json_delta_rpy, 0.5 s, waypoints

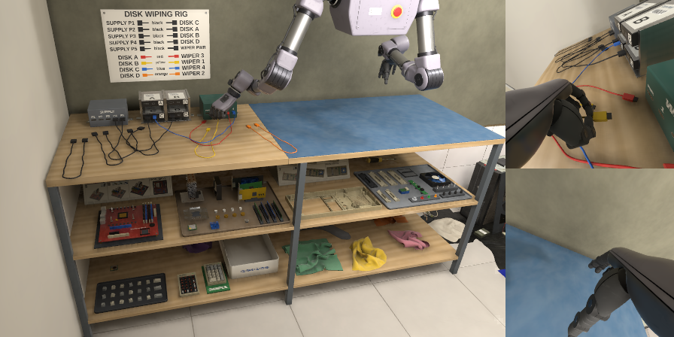R 320 -321 188, 0 0 -100, 94 -34 0, 96, tips 15 -12 123, 26 105 124, 5 106 125, -16 106 122, -40 102 103. L 268 556 41, 17 5 -98, 37 -93 2, 0, tips 16 -44 108, 22 -55 110, 5 -45 65, -12 -42 58, -28 -39 53. Base. Camera -1478 866 736, 85 -24 -47, -25 -97 3

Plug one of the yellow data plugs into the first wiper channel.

{"left": {"position": {"x": 44.5, "y": -4.0, "z": -11.6}, "rotation": {"roll": 0.1, "pitch": -2.4, "yaw": 2.5}, "thumb": {"thumb_x": 0.7, "thumb_y": -4.1, "thumb_z": -2.2}, "index": {"index_x": 0.0, "index_y": 4.1, "index_z": -2.0}, "middle": {"middle_x": 0.0, "middle_y": 0.0, "middle_z": 0.2}, "ring": {"ring_x": -0.1, "ring_y": 0.0, "ring_z": 0.1}, "little": {"little_x": -0.2, "little_y": 0.1, "little_z": 0.2}}}
